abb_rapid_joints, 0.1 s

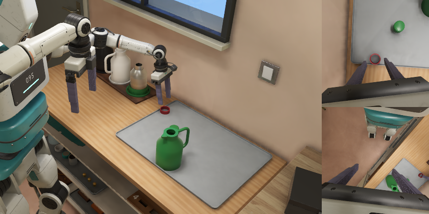R joints 136 17 -99 89 -46 96 -108, 371 -34 434, 0 0 -100, 0 100 0, 128. L joints 72 66 -80 60 -89 71 -26, 523 555 85, 17 -6 -98, -31 -95 0, 66. Torso joints 389. Base. Camera 836 -930 1107, -18 80 -58, 97 25 5
T_ROB_R: MoveAbsJ [136.0,16.6,-99.1,89.4,-46.2,95.7,-108.5], vmax, fine, tool0;
T_ROB_R: g_MoveTo 128.0;
T_ROB_L: MoveAbsJ [71.6,65.8,-80.0,59.7,-88.5,71.1,-25.5], vmax, fine, tool0;
T_ROB_L: g_MoveTo 66.4;
Set_torso [388.6];
Set_base [0.0,0.0,0.0];

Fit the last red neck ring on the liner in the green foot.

T_ROB_R: MoveAbsJ [136.1,16.6,-99.1,89.5,-46.2,95.7,-108.5], vmax, fine, tool0;
T_ROB_L: MoveAbsJ [69.9,64.0,-80.2,57.8,-88.5,68.9,-26.3], vmax, fine, tool0;
